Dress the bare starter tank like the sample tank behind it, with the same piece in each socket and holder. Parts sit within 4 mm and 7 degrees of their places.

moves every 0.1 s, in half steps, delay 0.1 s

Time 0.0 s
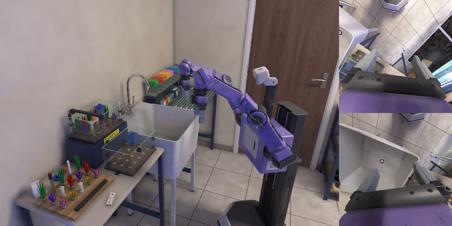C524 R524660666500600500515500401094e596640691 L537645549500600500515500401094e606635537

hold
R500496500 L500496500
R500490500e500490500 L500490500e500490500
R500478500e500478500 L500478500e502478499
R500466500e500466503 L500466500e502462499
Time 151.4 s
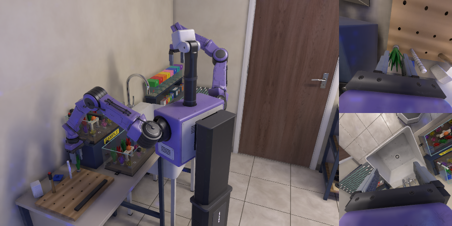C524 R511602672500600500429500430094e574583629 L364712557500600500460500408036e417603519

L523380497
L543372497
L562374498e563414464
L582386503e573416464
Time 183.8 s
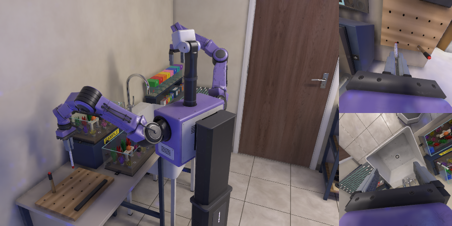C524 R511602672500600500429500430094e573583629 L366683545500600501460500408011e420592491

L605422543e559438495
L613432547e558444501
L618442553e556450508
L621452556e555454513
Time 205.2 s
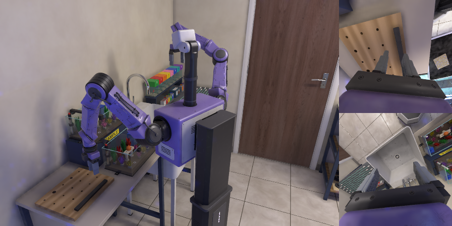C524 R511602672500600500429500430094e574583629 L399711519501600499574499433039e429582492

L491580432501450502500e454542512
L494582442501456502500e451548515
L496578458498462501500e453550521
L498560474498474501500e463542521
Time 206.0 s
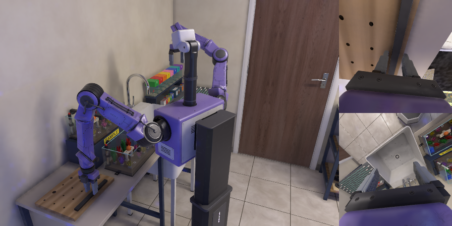C524 R511602672500600500429500430094e574583629 L398729508500600499592500461039e418593496

L500500500
L500502500
L498510501
L500518503502502499500
L500522503
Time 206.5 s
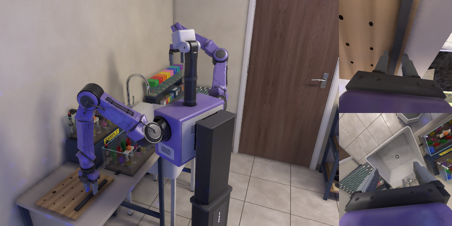C524 R511602672500600500429500430094e574583629 L398729508500600499592500461039e418594497

L500522500
hold
L500508500
hold
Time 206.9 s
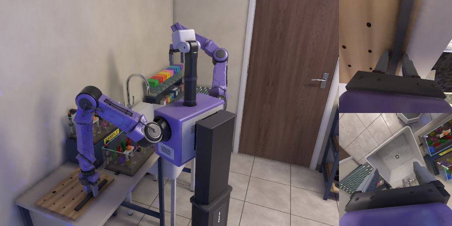C524 R511602672500600500429500430094e574583629 L398733508501600500592499460039e416597497

hold
hold
L500500500500500500477
hold
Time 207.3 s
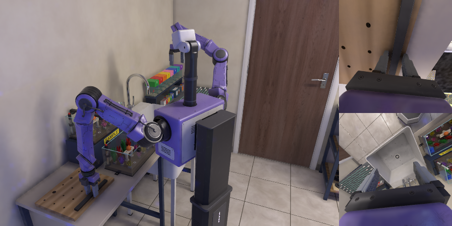C524 R511602672500600500429500430094e574583629 L398733508500600500592500460039e416597497

hold
hold
L500484500
L500458500500502500494
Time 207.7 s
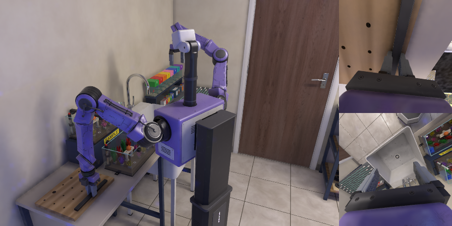C524 R511602672500600500429500430094e574583629 L398733508501600500592499460021e416597497

L504426509500512500500
L513400523500524500500
L520392540500536500500
L526396553500542500500
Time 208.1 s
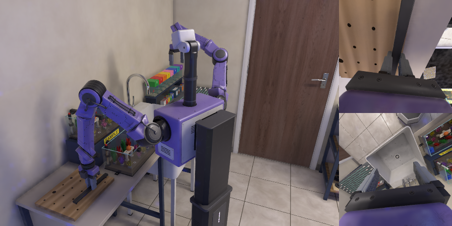C524 R511602672500600500429500430094e573583629 L399721510500600500588500453021e422589494

L530408565500546500500
L532418571500548500500
L534426575499548498500e545470486
L536432578500548500500e535478486
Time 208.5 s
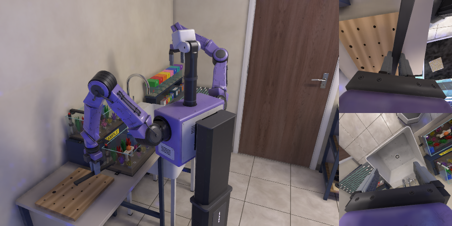C524 R511602672500600500429500430094e573583629 L404704523500600500570500429021e435578490

L538438579500546500500e526484491
L536444581502546499500e518490497
L537450582500546497500e511494502
L536454583502548499500e505498506
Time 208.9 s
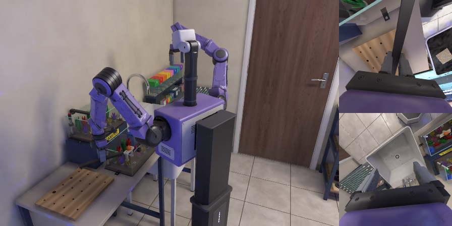C524 R511602672500600500429500430094e574583629 L410695534500600500552500414021e439576490

L537458582500548500500e498500511
L537462582500548500500
L537468582500546500500
L537472582502546499500
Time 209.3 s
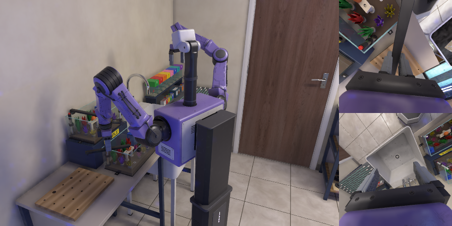C524 R511602672500600500429500430094e574583629 L416688548500600499526500403021e439575492

L536478581502546499500
L538484579502546499500e482514536
L536492578502546499500
L534500575502548499500
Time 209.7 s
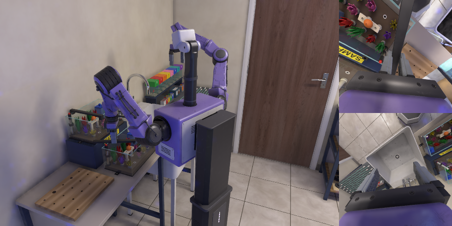C524 R511602672500600500429500430094e574583629 L423685563500600500496500400021e437577499

L532514571500548500500
L530530565500546500500
L526544553500542500500
L518556537502534499500
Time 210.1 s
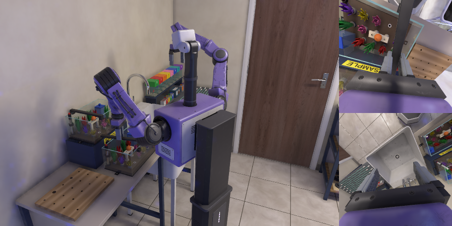C524 R511602672500600500429500430094e573583629 L427687573500600499473499404021e434579507

L509550518502522499500e475528534
L503532508502512499500
hold
hold
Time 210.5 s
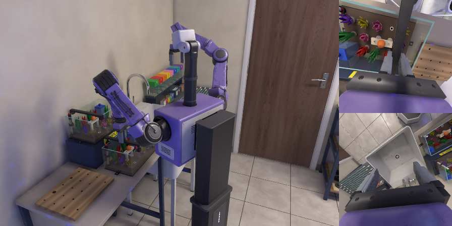C524 R511602672500600500429500430094e574583629 L429695577500600500460500408021e431584514

hold
hold
L500500500
L499504498
